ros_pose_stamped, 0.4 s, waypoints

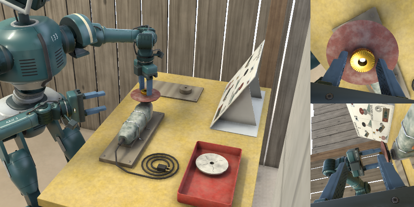R 365 79 198, 34 94 -1, 0 0 -100, 50. L 346 317 150, 0 -1 -100, 97 -24 0, 49. Base. Camera 1330 -626 858, -61 62 -49, 71 70 0
right_pose: {position: {x: 0.3654, y: 0.0788, z: 0.1983}, orientation: {x: -0.698, y: 0.123, z: -0.121, w: 0.695}}
right_gripper: {position: 0.0505}
left_pose: {position: {x: 0.3462, y: 0.3166, z: 0.1503}, orientation: {x: 0.786, y: 0.618, z: -0.002, w: 0.004}}
left_gripper: {position: 0.0491}
base: {forward: 0.0000, left: 0.0000, turn_left: 0.000}

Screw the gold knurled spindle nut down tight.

left_pose: {position: {x: 0.3462, y: 0.3164, z: 0.1496}, orientation: {x: 0.562, y: 0.827, z: -0.003, w: 0.004}}
left_gripper: {position: 0.0110}
base: {forward: 0.0000, left: 0.0001, turn_left: 0.000}
